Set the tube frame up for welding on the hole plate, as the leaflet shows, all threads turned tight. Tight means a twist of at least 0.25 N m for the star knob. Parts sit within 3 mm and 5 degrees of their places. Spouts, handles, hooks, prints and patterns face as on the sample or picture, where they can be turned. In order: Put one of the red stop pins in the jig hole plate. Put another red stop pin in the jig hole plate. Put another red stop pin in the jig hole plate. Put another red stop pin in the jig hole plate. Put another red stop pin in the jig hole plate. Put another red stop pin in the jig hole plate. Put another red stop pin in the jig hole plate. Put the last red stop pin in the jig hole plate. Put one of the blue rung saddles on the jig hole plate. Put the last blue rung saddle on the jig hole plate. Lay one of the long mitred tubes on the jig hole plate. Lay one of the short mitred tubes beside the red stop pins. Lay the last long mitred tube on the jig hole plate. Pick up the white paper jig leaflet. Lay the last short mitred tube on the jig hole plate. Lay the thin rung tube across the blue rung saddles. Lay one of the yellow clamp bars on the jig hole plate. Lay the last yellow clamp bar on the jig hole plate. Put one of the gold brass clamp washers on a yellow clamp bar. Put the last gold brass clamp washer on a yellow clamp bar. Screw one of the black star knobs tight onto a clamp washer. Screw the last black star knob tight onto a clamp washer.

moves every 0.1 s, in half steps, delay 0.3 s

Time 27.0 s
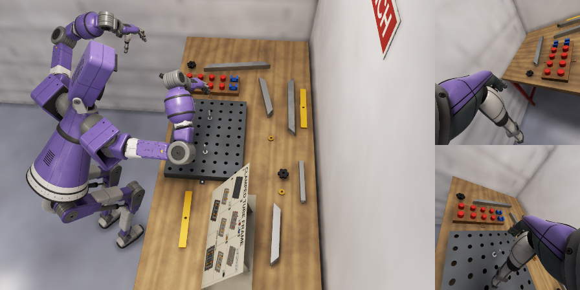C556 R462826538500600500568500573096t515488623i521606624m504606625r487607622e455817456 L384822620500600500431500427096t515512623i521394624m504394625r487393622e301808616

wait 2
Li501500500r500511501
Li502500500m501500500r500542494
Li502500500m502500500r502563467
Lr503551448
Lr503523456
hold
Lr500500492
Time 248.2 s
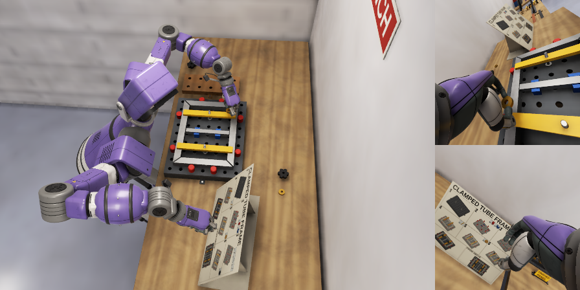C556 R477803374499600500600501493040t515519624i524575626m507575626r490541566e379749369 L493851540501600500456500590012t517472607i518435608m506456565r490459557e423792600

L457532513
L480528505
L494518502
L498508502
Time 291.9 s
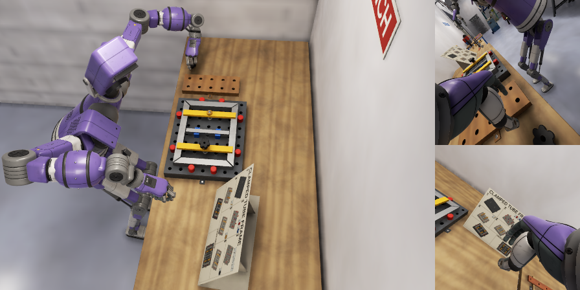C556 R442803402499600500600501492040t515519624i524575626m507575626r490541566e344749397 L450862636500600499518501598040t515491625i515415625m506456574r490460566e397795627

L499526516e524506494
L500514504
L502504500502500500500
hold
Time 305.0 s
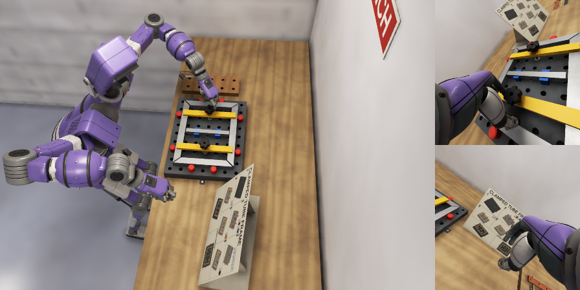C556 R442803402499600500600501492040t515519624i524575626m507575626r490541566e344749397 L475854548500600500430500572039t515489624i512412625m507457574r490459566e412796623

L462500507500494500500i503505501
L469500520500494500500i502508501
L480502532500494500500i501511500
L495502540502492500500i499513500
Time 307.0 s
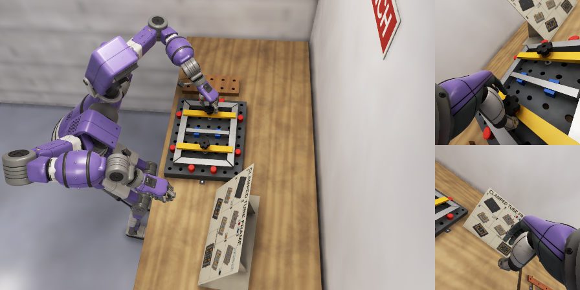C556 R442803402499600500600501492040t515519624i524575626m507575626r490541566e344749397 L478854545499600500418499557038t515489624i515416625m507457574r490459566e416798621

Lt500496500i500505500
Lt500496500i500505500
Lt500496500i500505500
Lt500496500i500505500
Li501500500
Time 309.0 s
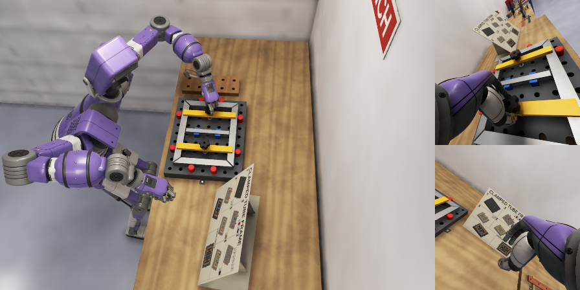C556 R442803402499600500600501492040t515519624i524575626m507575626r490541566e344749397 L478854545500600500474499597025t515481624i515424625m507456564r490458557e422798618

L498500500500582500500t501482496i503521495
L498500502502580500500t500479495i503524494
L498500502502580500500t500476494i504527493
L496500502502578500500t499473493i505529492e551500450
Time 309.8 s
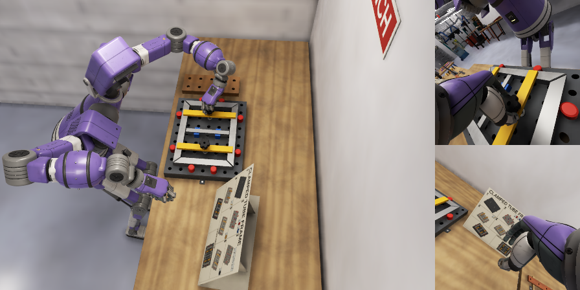C556 R442803401499600500600501492040t515519624i524575626m507575626r490541566e343749397 L478855544500600500576500565026t520481624i514424625m507455563r489457555e442801602

hold
hold
L500498500t499477495i504524494
L500494500t500491499i502509499
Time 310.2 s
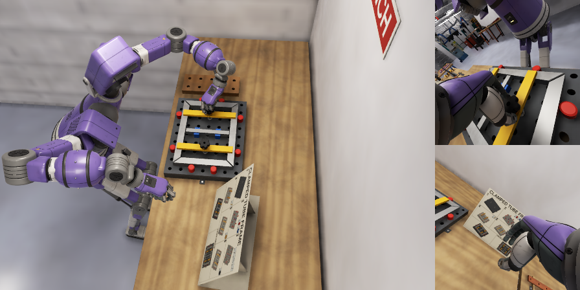C556 R442803402499600500600501492040t515519624i524575626m507575626r490541566e343749397 L478855545500600499566500575026t515481624i514425625m507455563r489457555e439801604

L500490500t500501500i500499500
L500482500t500501500i500499500
L500468500t500501500i500499500
L498458502t500502500i500498500
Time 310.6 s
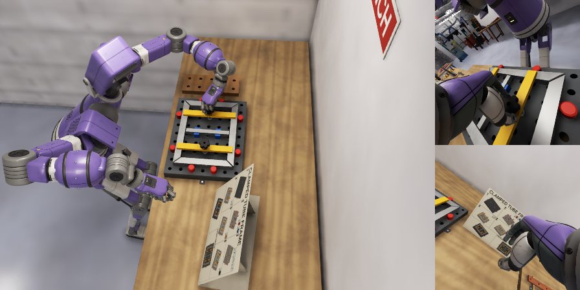C556 R442803402499600500600501492040t515519624i524575626m507575626r490541566e344749397 L478854544500600500566500575028t515483625i514424625m507455563r489457555e439801604

L486454505500492500500t500507500i501494500m500501505r500502504
L473452508500484500500t500506500i501495500m500501506r501503506
L463454513500474500500t500504500m500500506r501502508
L459456519500468500500t500501500m500500506
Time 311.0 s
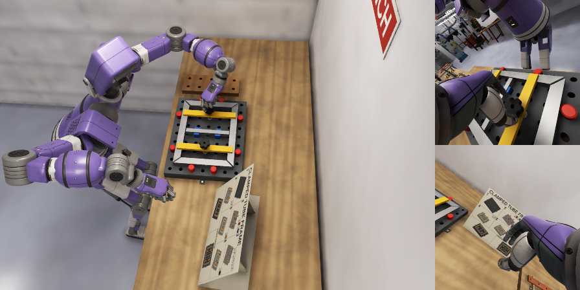C556 R442803402499600500600501492040t515519624i524575626m507575626r490541566e344749397 L478847545501600500566500575030t515484625i514422625m507455563r489457555e438798606

L462460525500464502500m500500505r500500504
L470464530500464502500
L481464535500464502500m500500502r500500502
L491466539500464500500
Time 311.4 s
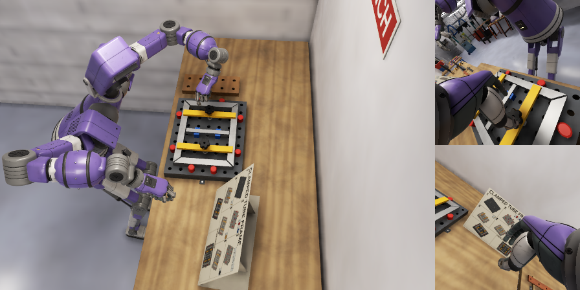C556 R442803402499600500600501492040t515519624i524575626m507575626r490541566e344749397 L469837548501600500548499588037t515489624i515418625m507456572r490460564e428795614

L501468542500464500500
L509470541500468500500
L513476537500474502500
L514482531500480502500
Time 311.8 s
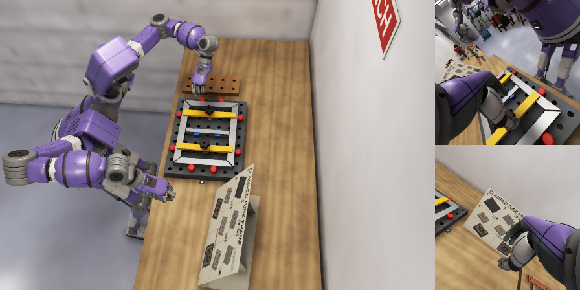C556 R442803402499600500600501492040t515519624i524575626m507575626r490541566e344749397 L467831555501600500527499596037t515489624i515418625m507456574r490460566e417793621

L512488523500486500500
L507492514500492500500
L504496506500496500500
hold
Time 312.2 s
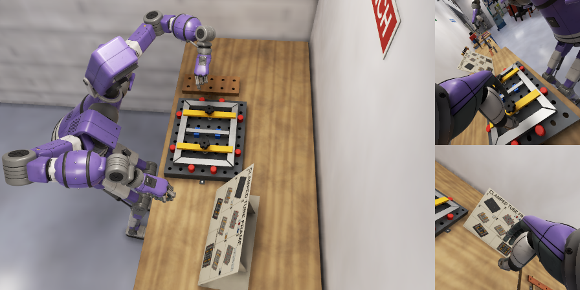C556 R442803402499600500600501492040t515519624i524575626m507575626r490541566e344749397 L469826562500600500509500600037t515489624i515418625m507456574r490460566e413792623

hold
hold
hold
hold
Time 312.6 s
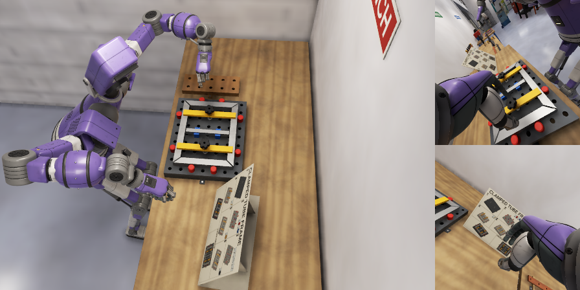C556 R442803402499600500600501492040t515519624i524575626m507575626r490541566e344749397 L470825564500600500506500600037t515489624i515418625m507456574r490460566e413792623

hold
hold
hold
hold
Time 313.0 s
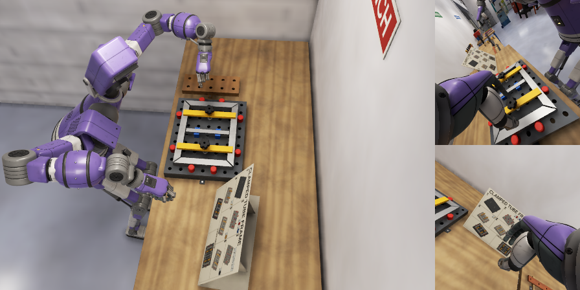C556 R442803402499600500600501492040t515519624i524575626m507575626r490541566e344749397 L470825564500600500507500600037t515489624i515418625m507456574r490460566e413792623

hold
hold
hold
hold
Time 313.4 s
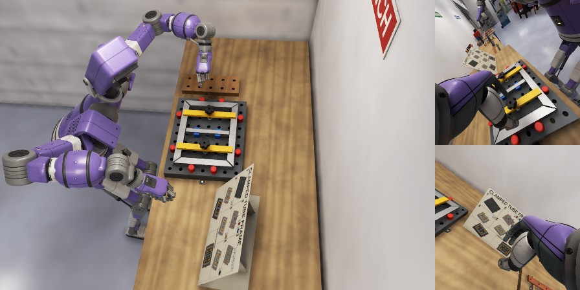C556 R442803402499600500600501492040t515519624i524575626m507575626r490541566e344749397 L470825564500600500507500600037t515489624i515418625m507456574r490460566e413792623

done
